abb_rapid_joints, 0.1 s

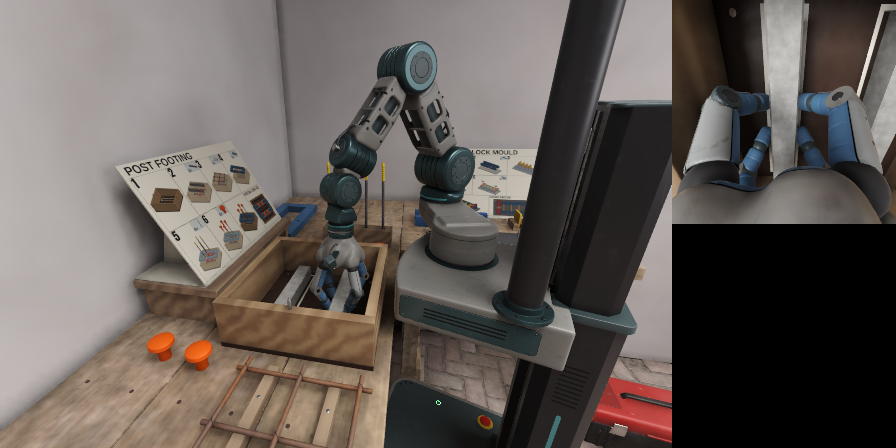R joints 61 -119 25 126 -5 25 89, 293 150 37, -3 10 -99, 87 -48 -8, 50, tips 0 -34 157, 35 0 157, 0 35 157, -35 0 157. Torso joints 595. Base. Camera 3 673 470, 46 -81 -37, -87 -48 -3
MoveAbsJ [60.9,-118.8,24.8,126.1,-5.2,25.2,89.0], vmax, fine, tool0;
g_MoveTo 50.2;
Set_thumb [0.0,-34.4,156.6];
Set_index [34.7,0.0,156.9];
Set_middle [0.0,34.9,157.3];
Set_ring [-34.9,0.0,157.3];
Set_torso [595.0];
Set_base [0.0,0.0,0.0];

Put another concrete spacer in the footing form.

MoveAbsJ [60.7,-118.9,24.6,125.9,-4.8,25.8,89.4], vmax, fine, tool0;
g_MoveTo 59.9;
Set_thumb [0.0,-41.4,156.6];
Set_index [41.7,0.0,156.8];
Set_middle [0.0,41.3,157.3];
Set_ring [-41.4,0.0,157.3];
Set_base [0.1,0.0,0.0];
